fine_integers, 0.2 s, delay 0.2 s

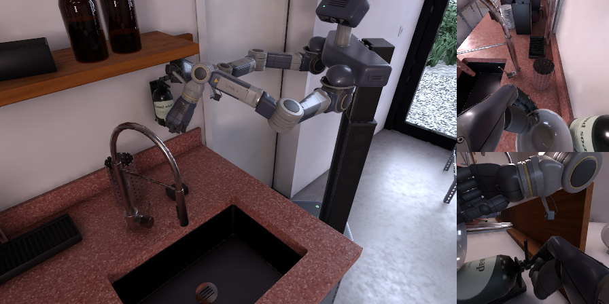R 720 233 1299, 97 6 -24, 12 74 67, 0, tips 21 44 80, 15 59 127, 6 44 74, -10 40 66, -22 39 60. L 681 350 1171, 32 -47 -82, -40 -85 34, 0, tips 15 -40 124, 21 -54 125, 3 -51 124, -13 -47 122, -27 -50 109. Camera 418 1282 1705, 5 -82 -57, -100 -5 -2
72008,23281,129919,6270,17410,5802,0,2090,4423,8036,1538,5865,12717,598,4357,7409,-983,4015,6613,-2247,3871,5990,68082,35022,117069,26061,-4524,5749,0,1509,-4018,12372,2117,-5357,12532,330,-5116,12431,-1288,-4723,12152,-2728,-5005,10945

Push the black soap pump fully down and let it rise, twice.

72556,23899,129189,6200,17721,5686,0,2086,4434,8042,1812,4211,12253,602,4357,7387,-964,4004,6643,-2201,3863,6045,68367,35257,116905,26019,-4492,5708,0,1414,-7128,10767,1940,-3467,11629,565,-3681,11513,-1264,-4632,12115,-2704,-5082,10942
